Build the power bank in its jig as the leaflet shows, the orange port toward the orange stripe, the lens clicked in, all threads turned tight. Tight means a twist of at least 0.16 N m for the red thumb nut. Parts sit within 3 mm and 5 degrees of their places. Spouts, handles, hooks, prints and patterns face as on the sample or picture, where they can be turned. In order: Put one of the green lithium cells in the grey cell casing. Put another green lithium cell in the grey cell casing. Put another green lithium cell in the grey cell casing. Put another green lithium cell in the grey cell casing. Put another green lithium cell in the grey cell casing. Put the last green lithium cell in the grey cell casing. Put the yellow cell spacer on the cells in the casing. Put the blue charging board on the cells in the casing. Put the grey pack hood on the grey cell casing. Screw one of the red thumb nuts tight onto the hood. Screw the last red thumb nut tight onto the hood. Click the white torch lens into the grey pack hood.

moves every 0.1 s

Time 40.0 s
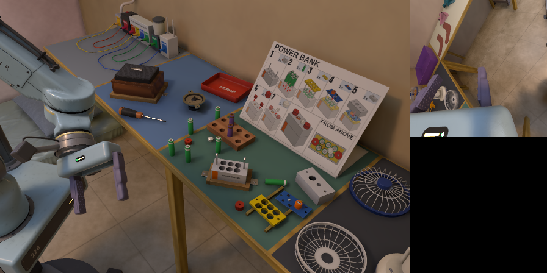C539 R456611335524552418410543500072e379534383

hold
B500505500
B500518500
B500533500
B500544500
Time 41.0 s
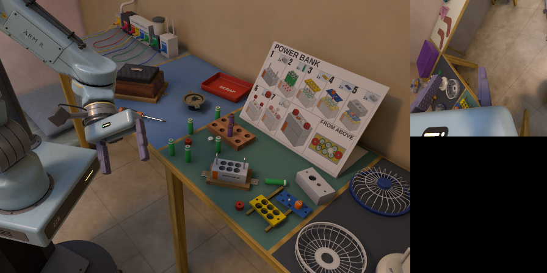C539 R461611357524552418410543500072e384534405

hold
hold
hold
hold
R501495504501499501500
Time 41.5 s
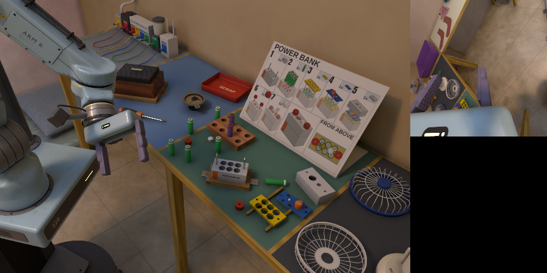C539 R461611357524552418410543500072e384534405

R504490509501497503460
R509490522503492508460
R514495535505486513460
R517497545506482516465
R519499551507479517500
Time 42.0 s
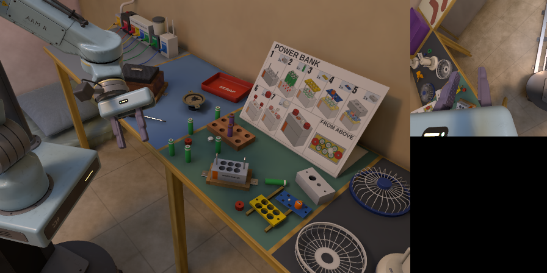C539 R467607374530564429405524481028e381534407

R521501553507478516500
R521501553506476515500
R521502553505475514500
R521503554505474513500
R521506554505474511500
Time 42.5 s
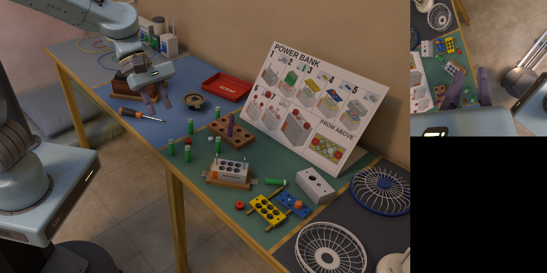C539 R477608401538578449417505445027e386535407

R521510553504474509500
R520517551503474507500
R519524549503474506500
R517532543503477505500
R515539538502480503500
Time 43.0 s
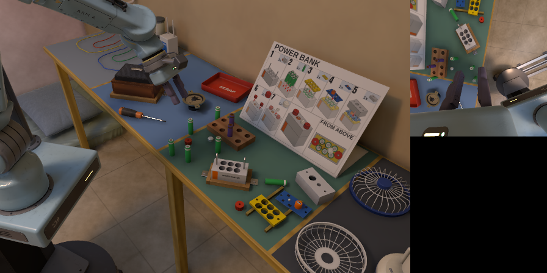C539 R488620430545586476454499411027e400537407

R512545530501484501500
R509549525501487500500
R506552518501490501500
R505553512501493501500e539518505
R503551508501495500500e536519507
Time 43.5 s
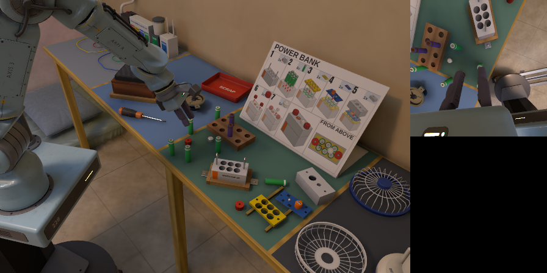C539 R492644440548587485472499404027e421545409

R501546504e531518509
R500534503500498500500
R500522501500499500500
R500510500
hold
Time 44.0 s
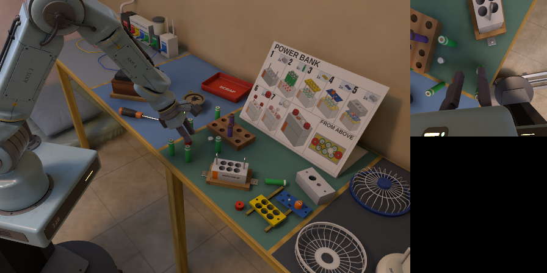C539 R493661442548587487475500403027e432552413

hold
hold
R498505498
R496511496
R496515496
R497515497500500499500
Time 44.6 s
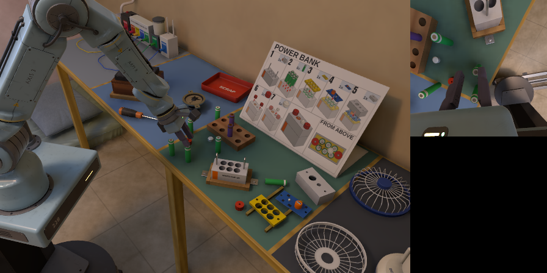C539 R491665440548587487475500403027e434553413

R499514498
R500511499500500500494
R500506501
hold
R500500501
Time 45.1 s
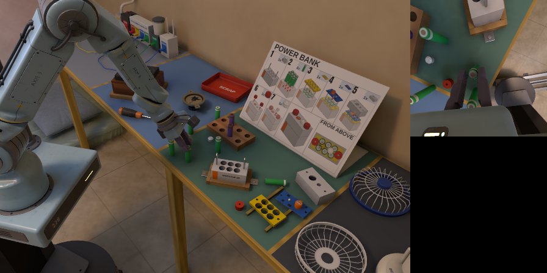C539 R491669440549586487475500403021e437556414

R501500500500500500494
hold
R500499500500500500496
R500493500
R501486500
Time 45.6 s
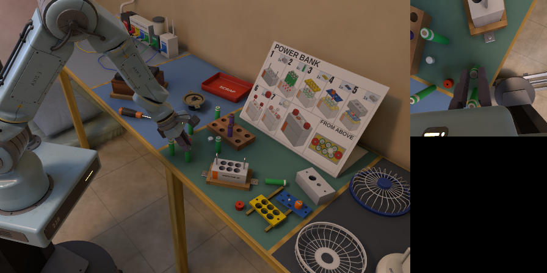C539 R491668440549586487475500403017e437555414

R504475498
R510468495
R521468490
R532475486
R540484483
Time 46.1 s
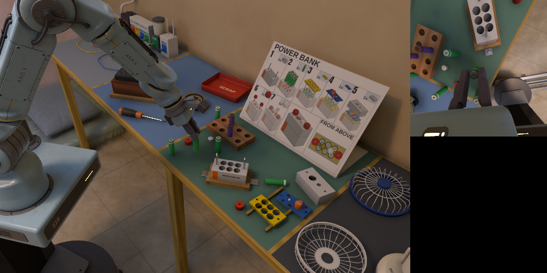C539 R498655437549586487475500403017e430550409

R542492482
R543497481500499500500
R543500481
R540503482
R533506486
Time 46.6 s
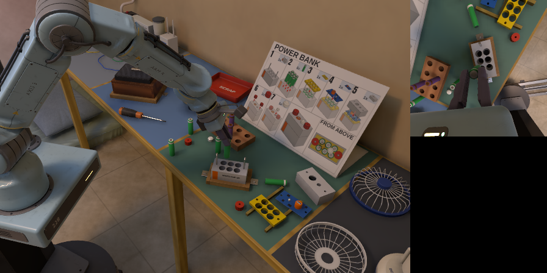C539 R523652426548587488475500403017e441559401

R522507490
R511508495
R504505498
Re502502497
hold
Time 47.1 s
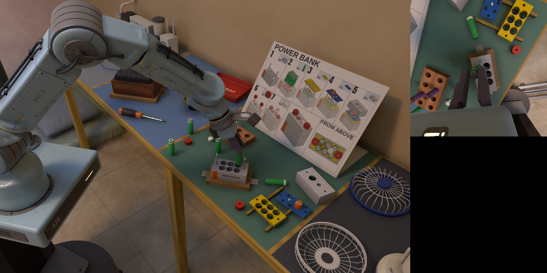C539 R529655424549587488475500403017e446563399

hold
R499502500
R499504501499499499500
R499506501
R500508500
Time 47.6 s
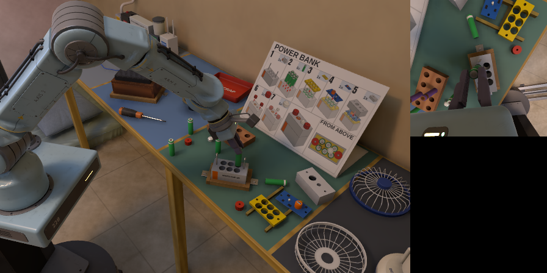C539 R529657424549586487476499403017e446563400

R500512500
R500516500
R500519500
R500520500
R500516500
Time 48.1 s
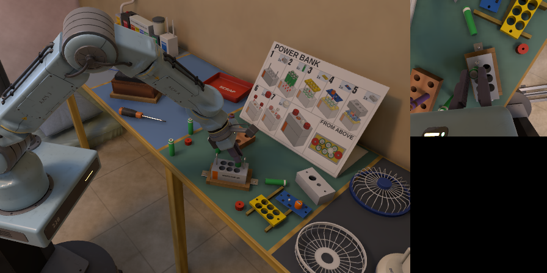C539 R529665424549586487476499403017e450567402

R499510501
R499505500
hold
hold
R500501500500500501510
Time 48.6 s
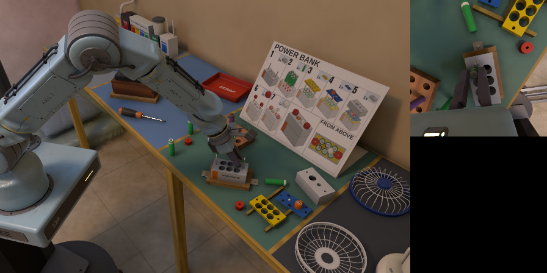C539 R529668424550586488476500403017e451568403

R500501500500500501503
R500500499
R500498499
R500494499
R500488500
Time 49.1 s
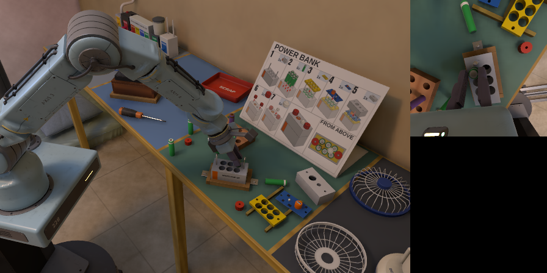C539 R529668424549586488476499403020e451568402

R500481500
R500476500
R506477498500499502507
R517481495501498505500
R529490492501496508500e517522475
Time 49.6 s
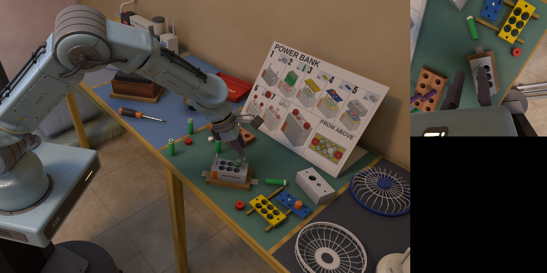C539 R532656423546588489478499403027e448566397

R538496489501495510500e527537472
R541505487502494511500
R539519488503494511500
R532531491502495509500
R521539494501496506500
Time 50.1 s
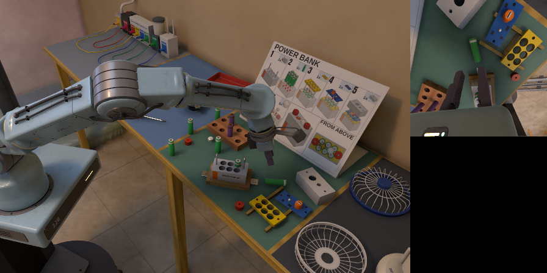C539 R552663417529596496487500401027e464590390

R511538496
R505529498500499500500
R502519500
R500508501
R499502500500500500500
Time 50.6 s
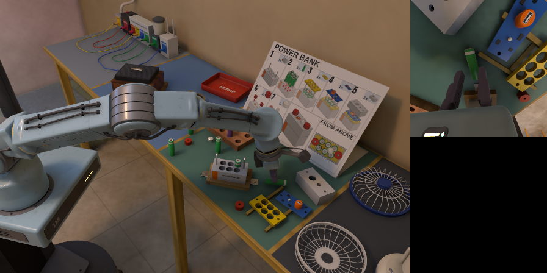C539 R555676416527596497489500401027e469600390

hold
hold
R501505500
R501511500
R500514501
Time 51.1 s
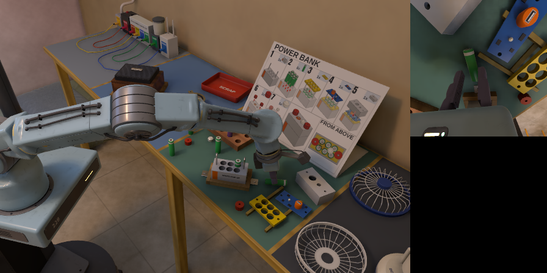C539 R555679415527596497489500401027e469601390

R500512501500499500494
R500508501
hold
R500500501
R500499500500500500493
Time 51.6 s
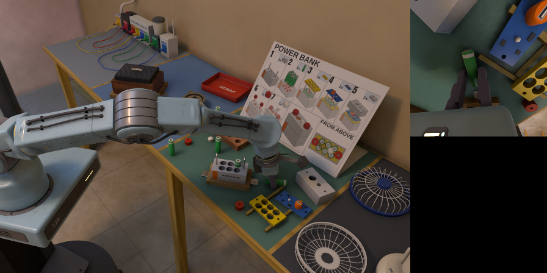C539 R555682416527596497490500400021e470603391

R500500500
R500498500500501500494
R500492500
R499485502500501500500
R494483509501507501500
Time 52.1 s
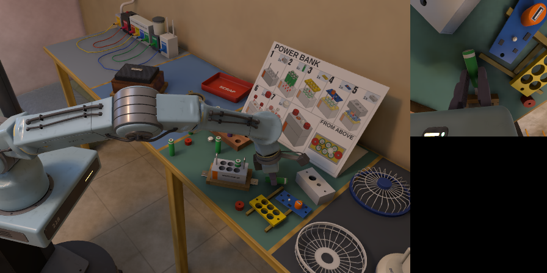C539 R555679416526596497489500401016e469601391

R488487517501514501500
R486491521500518501500
R485495522500518501500
R486498522500518501500
R485499522500518501500e498493517
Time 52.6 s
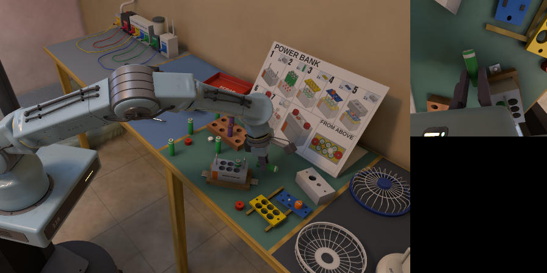C539 R548675426523597491463500407016e467594400

R485500523500518500500
R485501522500518500500
R485502522500518500500
R485503522499518500500
R486505522499518499500
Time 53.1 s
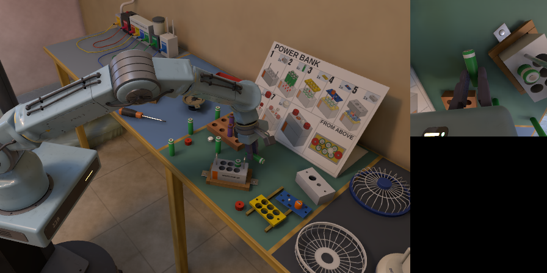C539 R539675439518597483431500428016e466591411

R487508521499517499500
R491511514499512499500
R495512508500506499500
R498508503500502500500
R499503500500501500500
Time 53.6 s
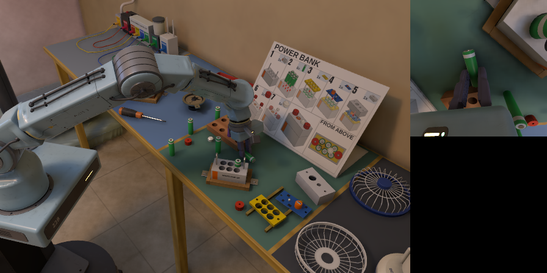C539 R535680446515597479419500442016e466592418

hold
hold
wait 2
R500501501
R499503501501499501500
R499505500
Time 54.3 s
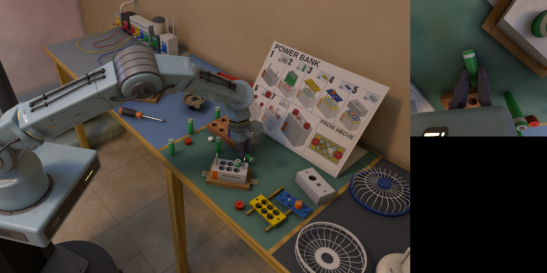C539 R535681446515597479419500442016e467593417

R499505499500499500510
hold
hold
hold
hold
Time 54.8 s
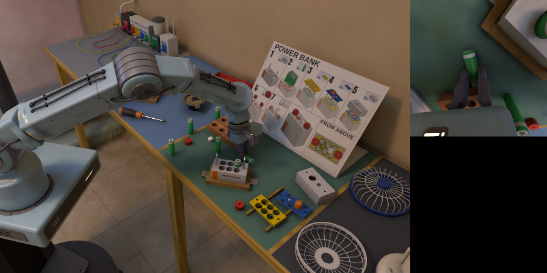C539 R535682446515597479419500441016e467593417

hold
R500500500
hold
R500500500501500501500
R500499498504500503500
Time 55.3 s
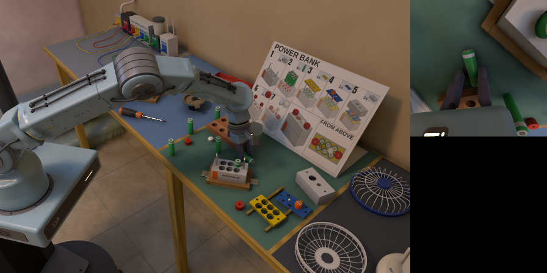C539 R535682446515597480419500441027e467593417

R500498495507500505500
R501498493510501507500
R502500494513501509500
R504500494514500510500
R504500494515500510500
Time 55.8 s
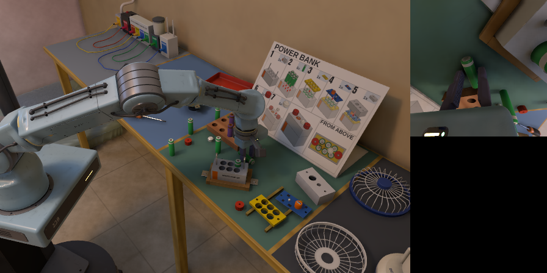C539 R535682443501600499419500442027e470598406

R504500495515500510500
R504500494514500511500
R504500494514500511500
R504499495514501510500
R503499495512501508500
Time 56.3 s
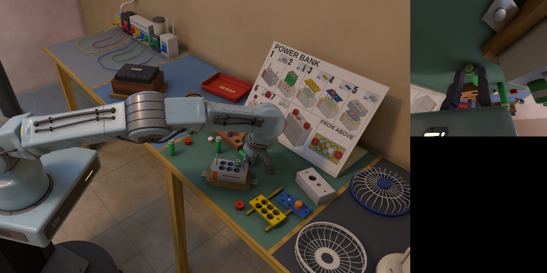C539 R537682440483596524419500442027e473610398

R502500497510500507500
R501500498
hold
R500499500500500500500
hold
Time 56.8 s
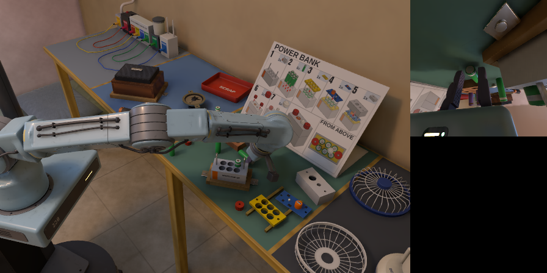C539 R538681438476591534418501442027e474616397

R500501500
hold
R500503500
R500504499500499500497
R501503500
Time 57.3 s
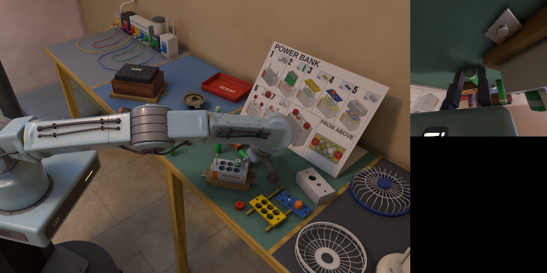C539 R538682438476591534419500441024e475616397

R502501501500500501494
R503500502
R502500502500500500500
R501500501
hold
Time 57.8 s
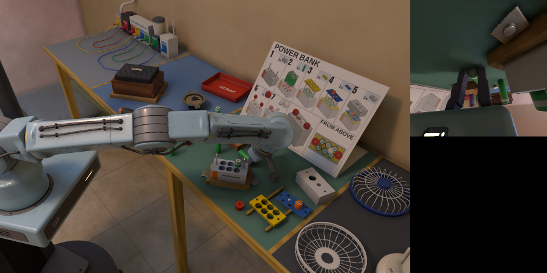C539 R539682439475591534419500442020e475618399

R500500500500500500493
R500500500
R500499499500500500494
R500492499
R500483500
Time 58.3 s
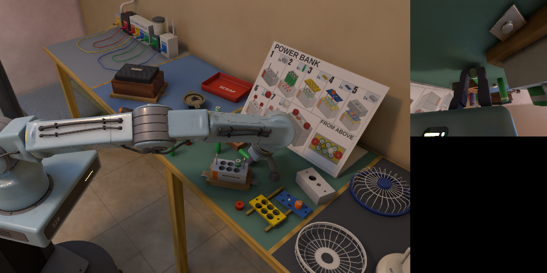C539 R539680439475591534419500442016e475618399

R499470499499500498500
R497461497496499495500
R494460495493498491500
R492467495491498488500e482453487
R491475493490498487500
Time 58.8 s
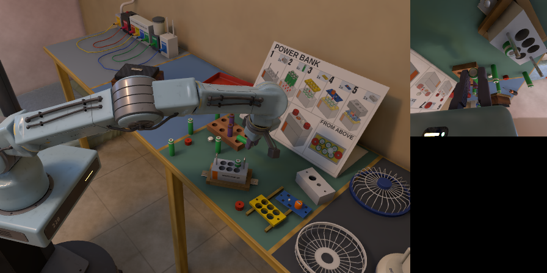C539 R537662437489597523421506439016e469598396

R491482492490497487500
R492488492489497486500
R491491493488497486500
R491493493488497487500
R491494493488497487500
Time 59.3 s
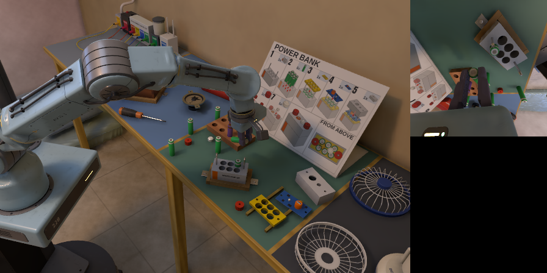C539 R532656433513599502427511433016e459579394

R492495493488498487500
R492497493488498487500
R491498492487497487500
R491498492487497487500
R491498493487498487500
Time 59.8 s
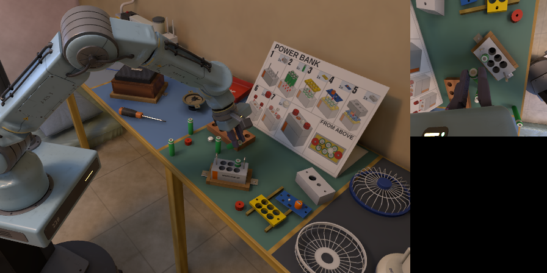C539 R527655429538591480433512427016e449566402

R491499493487498488500
R491498493487498488500
R491498493487498488500
R490498493487498488500
R490499493487498488500
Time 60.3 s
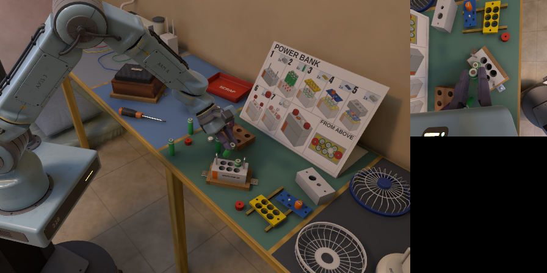C539 R523654425556575464438509422016e442560415

R490499493486498488500
R491499494486499488500
R491499494486499488500
R491501494487499489500
R493504496490499492500
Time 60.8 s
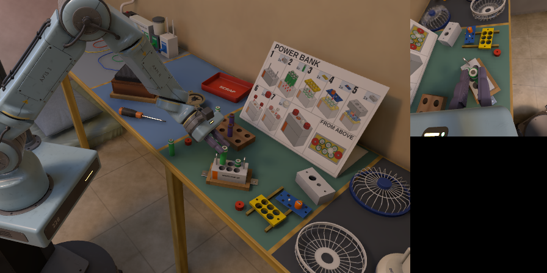C539 R517654421572548449441502419016e441561426

R495507497493499495500
R497505498496500497500
hold
hold
hold
R501502500
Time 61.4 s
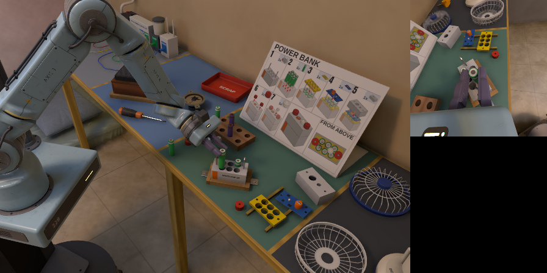C539 R516656421573542447442500419016e442563430

R501504500
R501506500499500499500
R500507500e507506499
R500512500500500500500e509508499
R500517500
